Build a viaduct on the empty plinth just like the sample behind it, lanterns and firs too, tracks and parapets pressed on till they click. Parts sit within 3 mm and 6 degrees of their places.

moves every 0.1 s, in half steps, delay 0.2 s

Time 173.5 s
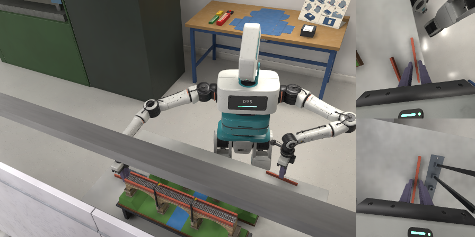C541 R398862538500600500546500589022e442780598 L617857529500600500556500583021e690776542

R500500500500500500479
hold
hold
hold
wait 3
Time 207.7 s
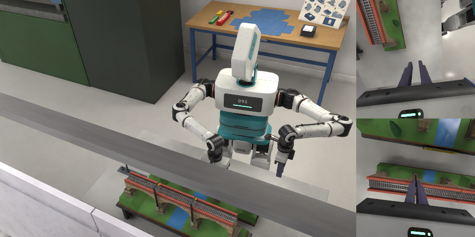C541 R522818491499600498412500548005e484758557 L600812496500600500548500588022e669762520

hold
R500502500500500500515
hold
hold
hold
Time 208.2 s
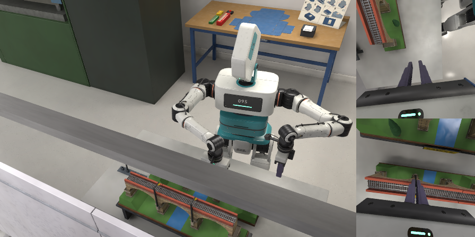C541 R522819491499600498412500548005e484758557 L600812496500600500548500588022e669762520

hold
hold
R500476500
R500454500
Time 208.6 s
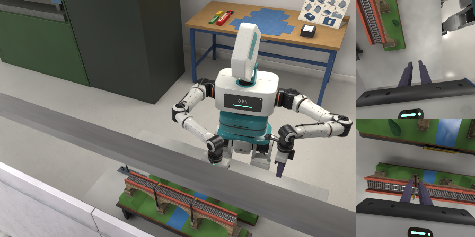C541 R522820491499600498412500548020e484758557 L600812495500600500548500588022e669762520

R501446502
R495448506
R465454519
R433462534
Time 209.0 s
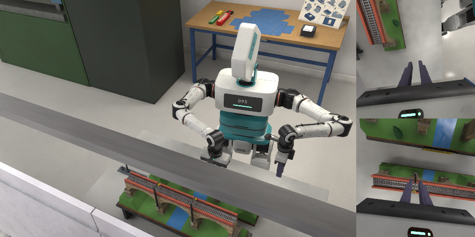C541 R522810492499600498412500548020e485754557 L600812495500600500548500588022e669762520

R413482544
R405500547
R403512548
R405516550
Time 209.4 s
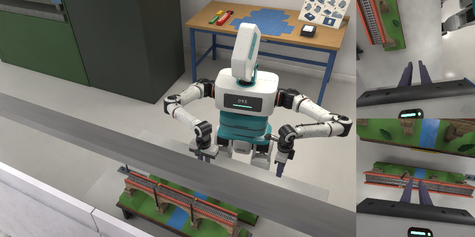C541 R509804498499600497412501548020e474751564 L600812496500600500548500588022e669762520

R403516551e437508566
R403514551
R405514550
R405516550
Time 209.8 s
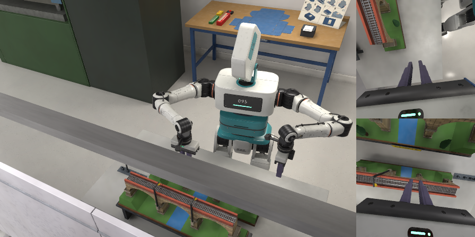C541 R485807511499600497412501548020e458754578 L600812495500600500548500588022e669761520

R403514548
R405514547
R406514549
R405516550
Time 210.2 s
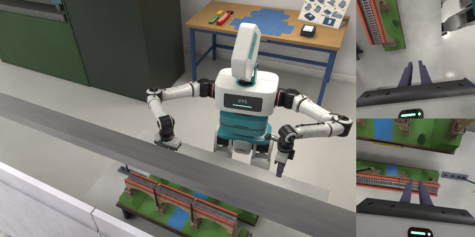C541 R467810520499600497412501548020e448757593 L600812495500600500548500588022e669761520

R403516548
R403514548
R403514548
R405514550e491506544
